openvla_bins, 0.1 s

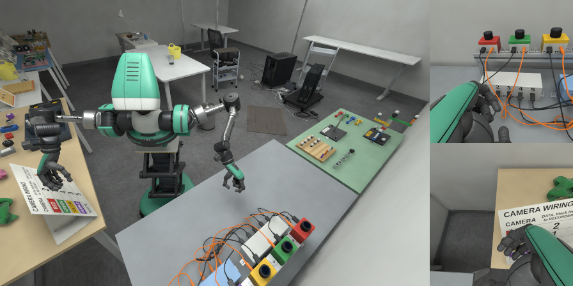R -625 165 734, 52 80 30, -84 54 3, 48, tips 15 16 124, 21 78 126, 4 79 125, -13 79 122, -28 81 109. L 83 232 870, -21 94 26, -91 -28 29, 14, tips 17 -27 107, 17 -68 108, 6 -43 74, -10 -40 66, -21 -39 59. Base. Camera 1748, 2 -74 -68

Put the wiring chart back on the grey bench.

128 128 128 128 128 128 127 128 128 128 128 128 128 128 128 128 128 128 128 128 128 128 128 128 128 128 128 128 36 128 128 128 128 128 128 128 128 128 128 128 128 128 128 128 124 117 122
